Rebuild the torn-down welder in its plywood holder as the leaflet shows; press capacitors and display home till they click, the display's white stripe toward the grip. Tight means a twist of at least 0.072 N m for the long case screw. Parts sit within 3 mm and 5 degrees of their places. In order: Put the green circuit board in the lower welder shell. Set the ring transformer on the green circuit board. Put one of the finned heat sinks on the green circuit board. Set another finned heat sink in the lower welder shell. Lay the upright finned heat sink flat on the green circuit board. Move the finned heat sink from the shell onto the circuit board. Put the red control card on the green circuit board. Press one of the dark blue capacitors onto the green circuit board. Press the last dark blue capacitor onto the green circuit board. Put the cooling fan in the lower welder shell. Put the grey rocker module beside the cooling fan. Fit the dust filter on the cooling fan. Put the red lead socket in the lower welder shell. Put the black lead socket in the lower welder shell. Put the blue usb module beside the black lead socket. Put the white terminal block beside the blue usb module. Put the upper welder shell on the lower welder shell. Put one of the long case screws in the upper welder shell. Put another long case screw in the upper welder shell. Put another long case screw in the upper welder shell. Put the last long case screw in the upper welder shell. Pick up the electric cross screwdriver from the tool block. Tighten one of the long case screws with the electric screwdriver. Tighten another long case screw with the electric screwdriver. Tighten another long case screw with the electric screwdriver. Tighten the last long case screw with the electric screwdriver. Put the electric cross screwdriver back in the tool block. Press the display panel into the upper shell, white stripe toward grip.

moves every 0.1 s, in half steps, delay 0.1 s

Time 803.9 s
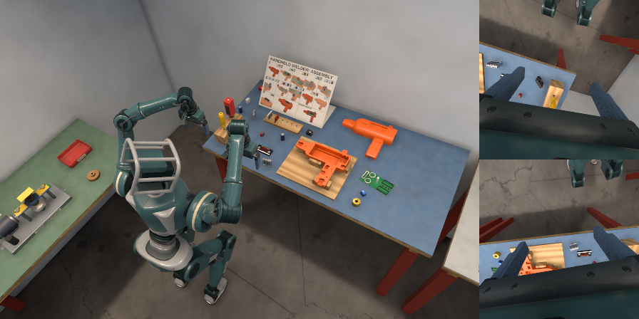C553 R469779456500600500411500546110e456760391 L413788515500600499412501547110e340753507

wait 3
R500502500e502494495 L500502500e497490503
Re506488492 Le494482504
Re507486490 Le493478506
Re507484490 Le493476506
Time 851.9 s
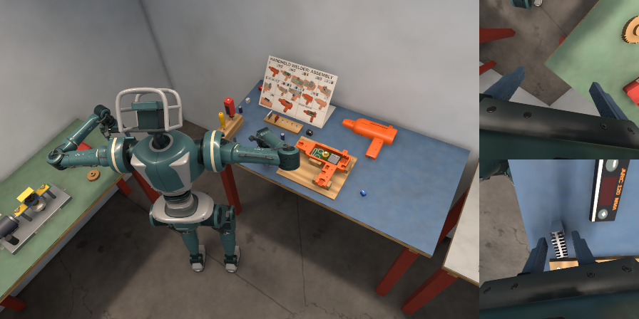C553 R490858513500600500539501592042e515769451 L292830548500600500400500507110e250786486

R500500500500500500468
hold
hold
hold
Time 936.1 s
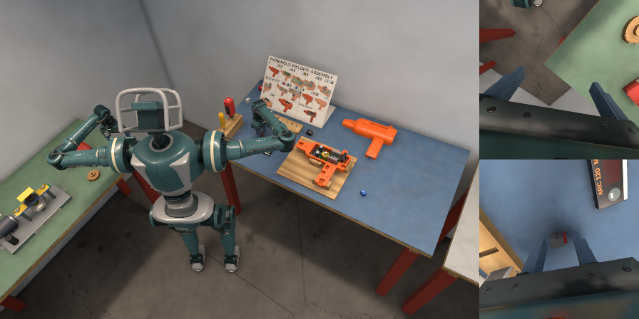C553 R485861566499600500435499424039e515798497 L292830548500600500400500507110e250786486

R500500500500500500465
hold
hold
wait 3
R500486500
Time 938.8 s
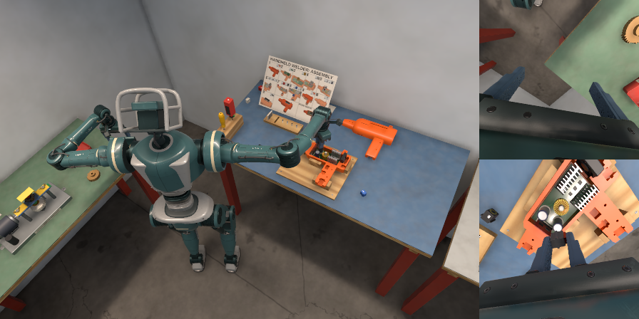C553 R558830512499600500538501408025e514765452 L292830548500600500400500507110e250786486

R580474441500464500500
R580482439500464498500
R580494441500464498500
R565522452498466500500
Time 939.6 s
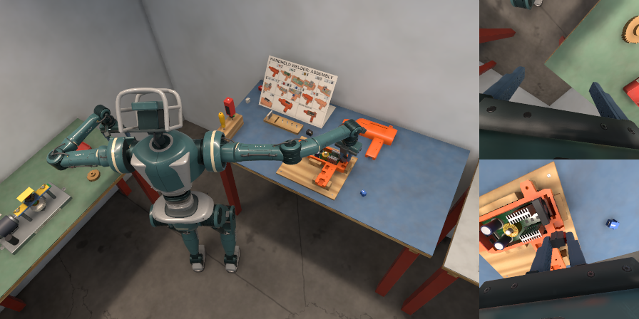C553 R585837493499600500578501437025e518772461 L292830548500600500400500507110e250786486

R500542502500486500500
R500520502500494500500
hold
hold
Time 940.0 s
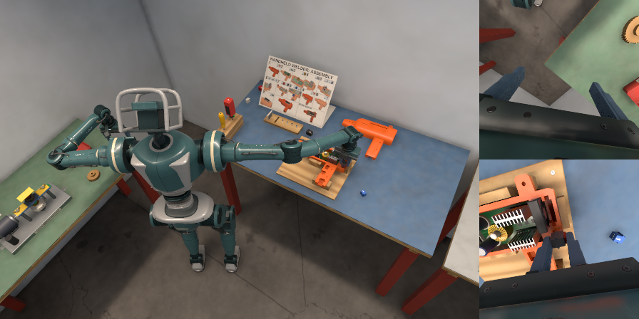C553 R585845493499600500583501445025e518774463 L292830548500600500400500507110e250786486

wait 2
R498502500
R498506498
R500510498
R500510500
R500512500
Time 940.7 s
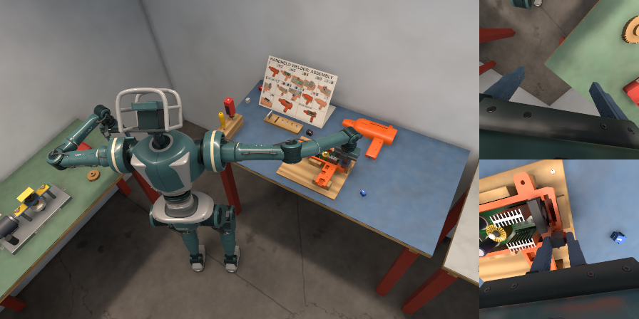C553 R585846493499600500583501445025e518774463 L292830548500600500400500507110e250786486

R500510500
R500510500
R500512500
R500514500
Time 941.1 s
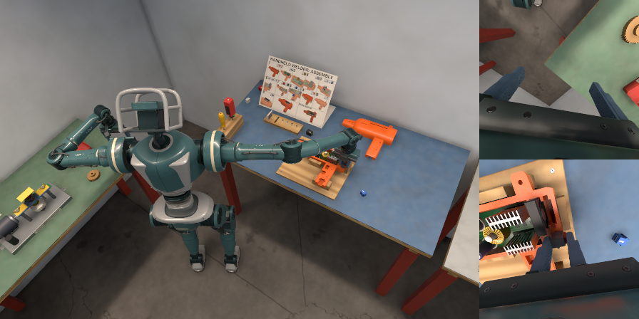C553 R585848493499600500583501445025e518775463 L292830548500600500400500507110e250786486

R500512500
R500508500
R500502500
hold
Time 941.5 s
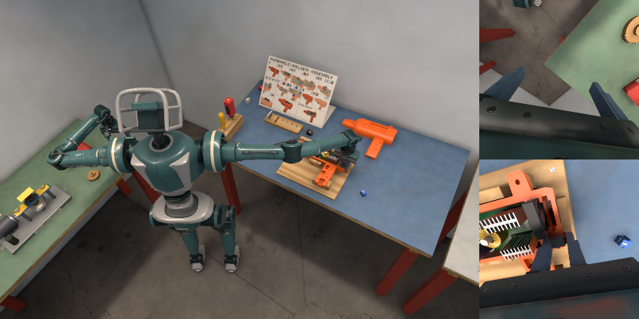C553 R585851493499600500583501445025e519776464 L292830548500600500400500507110e250786486

hold
R500502500500500500515
hold
hold
hold
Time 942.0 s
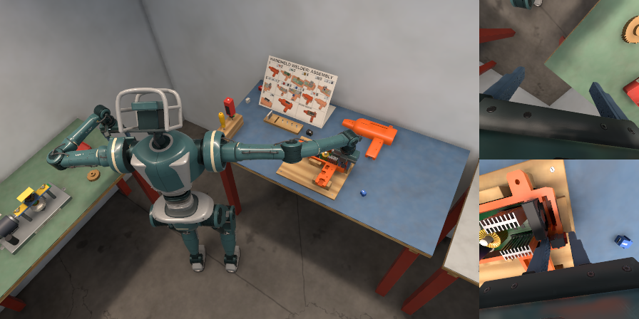C553 R584851493499600500583501445032e519776464 L292831548500600500400500507110e250786486

R500492500
R500478500
R498460502500496500500
R493442509500490500500e495488478
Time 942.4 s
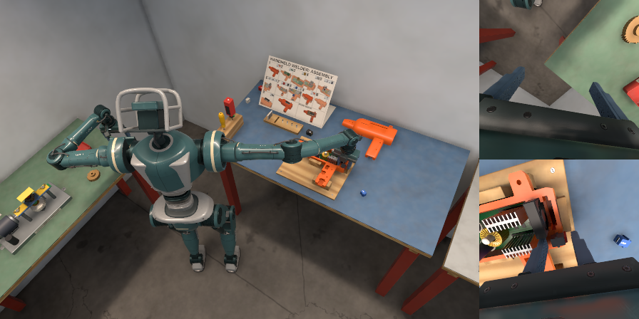C553 R585849493499600500583501445040e518775463 L292830548500600500400500507110e250786486

R478442526500484500534
R459458551500476500500
R442478570500470500500
R435494578500466500500
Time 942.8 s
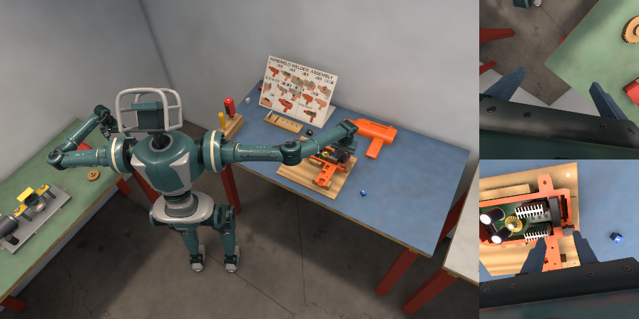C553 R581838497500600500588501453046e517772459 L292830548500600500400500507110e250786486

R433504581500466502500
R433506583500466502500
R433506583502466500500
R433506583502466500500
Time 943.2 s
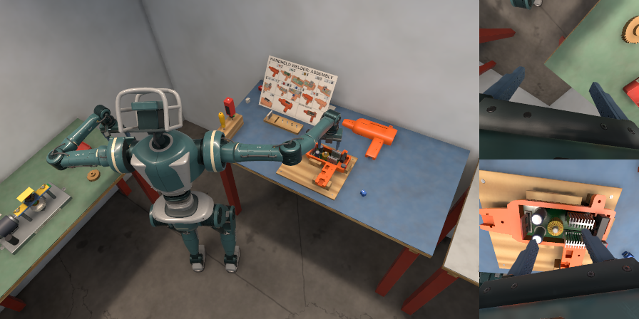C553 R566837516500600500598500479074e517771459 L292830548500600500400500507110e250786486

R431506583500466502500
R431508581500468502500
R433508581500468500500
R433506581500466500500
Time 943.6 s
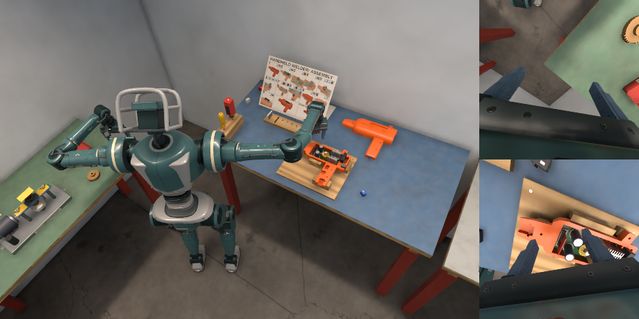C553 R553838531500600500600500501074e519775466 L292830548500600500400500507110e250786486

R433506583500466500500
R431506583500466500500
R433506581500466502500
R433506581500466502500
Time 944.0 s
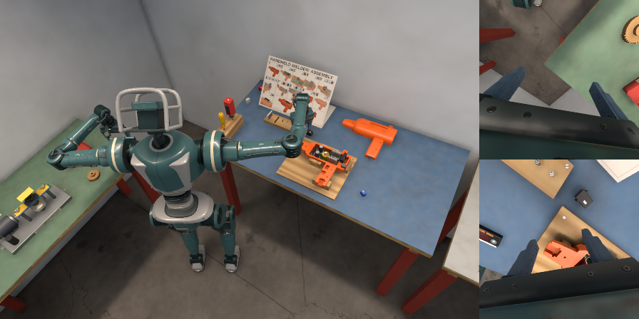C553 R538839548500600500597500526074e520782477 L292830548500600500400500507110e250786486

R433506581500468500500
R433506581502468500500e485524573
R431506581500466500500
R433504581500466500500
